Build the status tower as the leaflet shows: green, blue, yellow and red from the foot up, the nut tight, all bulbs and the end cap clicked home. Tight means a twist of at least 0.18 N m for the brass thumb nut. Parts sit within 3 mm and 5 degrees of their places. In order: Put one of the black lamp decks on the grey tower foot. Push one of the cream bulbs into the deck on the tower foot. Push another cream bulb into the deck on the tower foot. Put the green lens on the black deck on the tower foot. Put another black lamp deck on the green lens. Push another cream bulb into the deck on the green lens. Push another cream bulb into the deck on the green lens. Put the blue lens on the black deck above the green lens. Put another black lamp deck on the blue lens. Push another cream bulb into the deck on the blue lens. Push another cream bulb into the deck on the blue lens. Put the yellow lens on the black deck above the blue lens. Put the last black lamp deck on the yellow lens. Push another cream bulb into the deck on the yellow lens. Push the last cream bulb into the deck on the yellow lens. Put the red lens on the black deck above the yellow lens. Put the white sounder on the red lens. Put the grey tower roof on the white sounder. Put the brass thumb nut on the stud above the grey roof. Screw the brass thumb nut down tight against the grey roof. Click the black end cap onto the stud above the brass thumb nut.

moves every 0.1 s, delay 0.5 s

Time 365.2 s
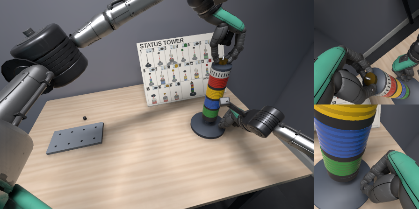C542 R558615346467592519548499588000t513542623i517550625m506545563r490543556l478542551e604567241 L546547352500600500400500497018t517471624i523435625m506439625r490460560l479460555e451526321 E525533

hold
L501501502500500500500r500498499
hold
hold
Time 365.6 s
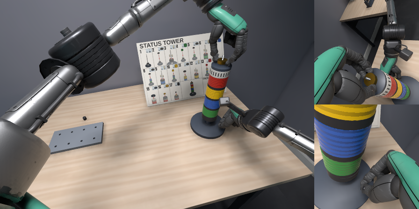C542 R558615346467592519548499588000t513542623i517550625m506545563r490543556l478542551e603567241 L546547352501600500417501555019t516472624i524436625m506439625r490459558l479459552e467526319 E525533

hold
L501501502500500500500
hold
Ri505477489
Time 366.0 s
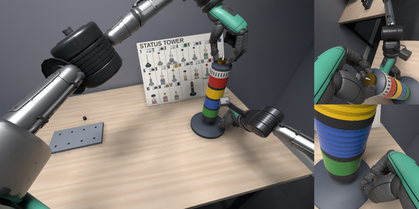C542 R558615346467592519548499588000t513542623i517550625m506545563r490543556l478542551e603567241 L546547352502600499417502556018t515471624i523437625m506439625r490458556l478458551e468526319 E525533

Rt504520491i505478489
Ri505479489 Lt500482495i499509497
Ri505478489 L501501502500498501500t500491498i500504499m500503499
L500502502501497502500t500501500i500499500m500499500
L500502502501496502500
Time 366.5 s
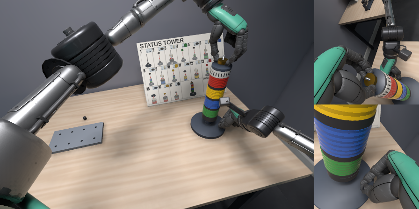C542 R558615346467592519548499588000t513542623i517550625m506545563r490543556l478542551e604567241 L546547352502600499418503557018t515471624i523437625m506439625r490457556l478458551e468526319 E525533

Rt504521491 L500502503501495502500t500501500i500498500m500498500
Ri505477489 L501502504501483501500t500502500i500498500m500498500
L501502504501463500500t500503500i500497500m500497500
L500502503500448499500t500504500i500497500m500496500
L500501502500443499500t500502500m500496500r500501501l500501501e454495502
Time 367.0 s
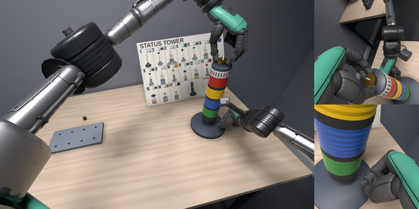C542 R558615346467592519548499588000t513542623i517550625m506545563r490543556l478542551e604567241 L546547352501600499417501555021t515473624i523436625m506438625r490457556l478458551e468526319 E525533

L501500501500443499500i500498500m500496500r500501502l500500503
L502500501500443499500t500499500r500502506l501502505
L502501501500443499500r500501504l500501503
L502501502500443499500r500501506l501502505
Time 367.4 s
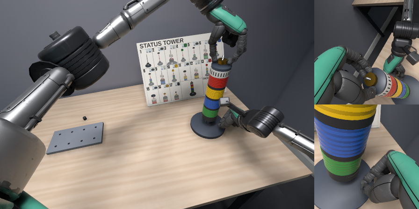C542 R558615346467592519548499588000t513542623i517550625m506545563r490543556l478542551e603567241 L546548352499600501403499524026t515475624i523433625m506435625r490457556l478458551e460528321 E525533

L502500502500442499500r500501505e525478496
L502500503500442500500l501501503
L501500503500442500500r500500502l500500502
L502501502500442501500r500500501l500500501e551489489
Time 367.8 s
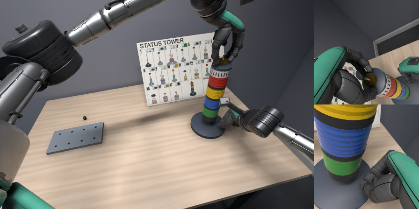C542 R558615346467592519548499588000t513543623i517550625m506545563r490543556l478542551e604567241 L546548352500600500415500448031t515477624i523431625m506431625r490459560l478460555e447524321 E525533

L501501502500456501500t500495500i500505500m500505500
hold
L500502502500497501500t500495500i500505500
L500502502500503501500t500501500i500505500m500505500
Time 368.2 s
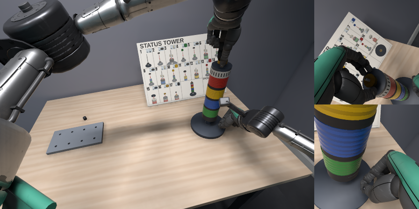C542 R558615346467592519548499588000t513543623i517550625m506545563r490543556l478542551e604567241 L546547352501600500477500403031t515476624i523430625m506430625r490460565l479461559e454517320 E525533

L501502503499517501500t501494498i500502499m500502499
L501503503499537501500t501487496i500504498m500504498r500500497l501500498
L501502502499552500500t502481495i499506498m500505497e454507509
L500501502500557500500t501481495m499507497r500500497l501500497
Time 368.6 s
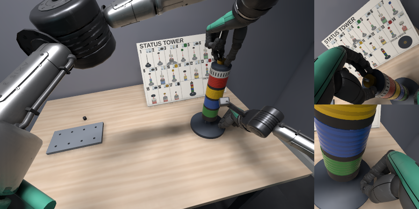C542 R558615346467592519548499588000t513543623i517550625m506545563r490543556l478542551e603567241 L546547352501600500525500403024t515474625i523435625m506435625r490460566l479461560e468514317 E525533

L500501503500558500500t499481494i499506498m499508497r500500497l501500497
L500502504500558500500t496480493i499508497m500509496r500500497
L500502504499558500500t492481493i499510496r500500497l500500498
L500502505499557500500i499509497r500500497l500500498
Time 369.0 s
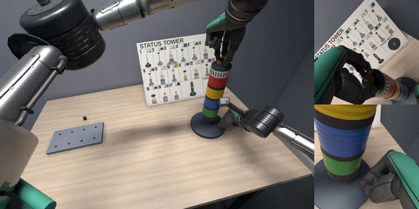C542 R558615346467592520548499588000t513543623i517550625m506545563r490543556l478542551e603567241 L546548352500600500492500400020t517472624i523438624m506436625r490460564l479461559e463515318 E525533

L500502505499557500500t491481493l500500498
L500502505499558500500
L501502505499558500500t490481493m500508497r500499498l500499498
L501502505499556500500
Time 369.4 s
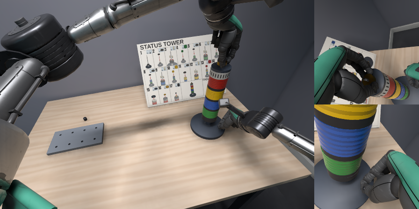C542 R558616347467592520548499588000t513543623i517550625m506545563r490543556l478542551e603568241 L547548352499600501423500436016t522469624i523438624m506437624r490460561l479461555e449521321 E525533

L501502504499544499500t488481493
L502502504499525499500r499499499l500499499
hold
Lt487481493r499499499l500499499
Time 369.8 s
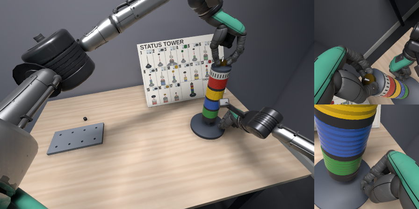C542 R558616347467592520548499588000t513543623i517550625m506545563r490543556l478542551e603568241 L546548352499600500400499509016t522469624i524438624m506437624r490460558l479461553e452528322 E525533

hold
L502502503
Li499508497r500498500l500499500
hold
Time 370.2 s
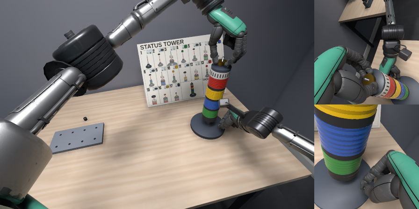C542 R558616347467592520548499588000t513543623i517550625m506545563r490543556l478542551e603568241 L546548352501600500417501556017t520469624i524438624m506437624r490459557l478459552e468527319 E525533

hold
L504502503500499500500t492484494i499506499m500509497
L504502503500497501500t496493498i499502500m500504499
L503502502500496501500t500501500i500499500m500499500r500501500
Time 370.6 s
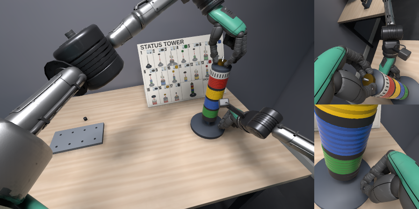C542 R558616347467592520548499588000t513543623i517550625m506545563r490543556l478542551e603568241 L546548352501600500417501556017t518469624i524438624m506436624r490458556l478459551e469527319 E525533

L503502501500493500500
L502502501500476500500t500501500i500498500m500498500
L502502502499458500500t499501500i500497500m500497500
L501501501499447499500t499502500i500497500m500497500e454502505
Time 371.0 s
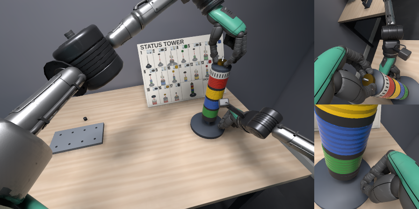C542 R558616347467592520548499588000t513543623i517550625m506545563r490543556l478542551e603568241 L546548352501600500417500555017t517470624i524439624m507436624r490457556l478458551e468527319 E525533

L501500501500444498500
L501500500500443499500i500499500
L502501500499444499500i500499500r500500501l500501501
L502501501500444499500i500498500r500501502l501502502
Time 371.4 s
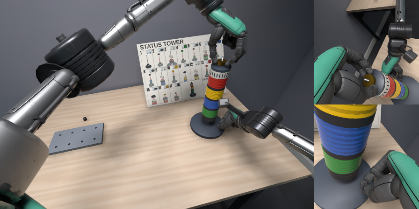C542 R558616347467592520548499588000t514543623i517550625m506545563r490543556l478542551e603568241 L546548352499600501406499535022t518473624i524437624m507434624r490457556l478458551e463528320 E525533

L502500501500443500500e514479497
L502500501500443500500r500500502
L502500502500447500500t498497500i499500501m500499501r500501508l501501507
L502501502500466500500t498495500i499502501
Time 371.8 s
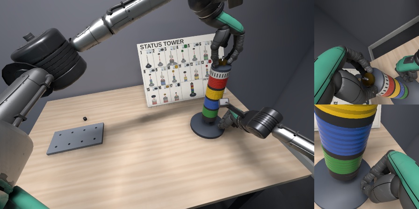C542 R558616347467592520548499588000t514543623i517550625m506545563r490543556l478542551e603568241 L546548352500600500409500459026t517475624i524434624m507432625r490457556l478458551e448527321 E525533

L501501502500487501500r500501506
L500501502499500501500t499496500i500504500
L500501501499507501500t500497499i500501499m500503499
L501502501499524501500t501489496i499506498m499507497r500500498l500500498
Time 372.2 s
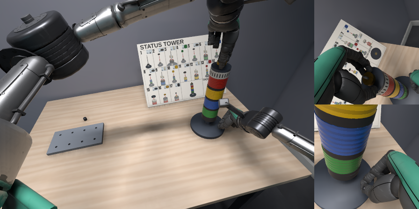C542 R558616347467592520548499588000t514543623i517550625m506545563r490543556l478542551e603568241 L546548352501600500463501407028t517475624i524432624m507431625r490458559l478460553e452520321 E525533

L501502501500543501500t502483494i499509497m499510496r500500497e471509503
L500502502500554500500t501488497i499507499m500507498l501500497
L500501502500557500500t500487496i499507498m500507498r500500497
L501501502499557500500t497484494i498510497m500508497r500500497l501499497
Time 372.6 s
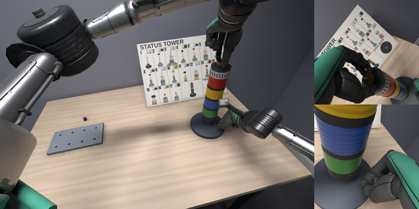C542 R558616347467592520548499588000t514543623i517550625m506545563r490543556l478542551e603568241 L546548352501600500481500402023t515470624i524433626m507430626r490460566l479461560e458519320 E525533

L502502503499557500500t495482493i498511497m500510497
L502502503499557500500t494480492i498511497m501511496r500500497l500500498
L502502502499557500500t494477490i499512496m501512496l500500498
L502502502499558500500t493476490r500499497l500500498
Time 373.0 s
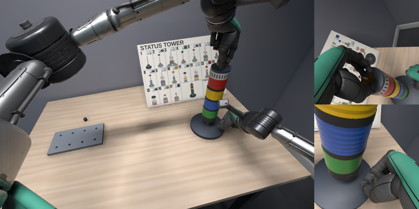C541 R558617347467592520548499588000t513543623i517550625m506545563r490543556l478542551e603568241 L546549352500600500430500428018t520466623i524434625m506433624r490460563l479461557e450522321 E525533

L503502501499555500500t492477490m501511496l500499498
L503501502500536499500i499507498r500499498l500499498
Ri505476488 L503501502500515500500t490481492i499504499r500499498
Lt497481492i499505499m500512496l500499499
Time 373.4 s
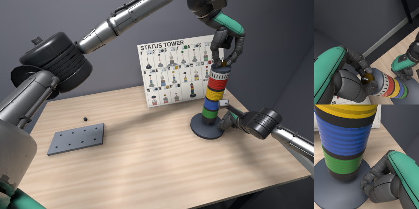C541 R558617347467592520548499588000t514543623i517550625m506545563r490543556l478542551e603568241 L546549352499600501400499498015t521466623i523437625m505434624r490460560l479460554e450529322 E525533

L503501503t496482493i499504499r499499499
Lt496483494r499499499
Lt494487496m500510497
L502502502t493488496i499503500
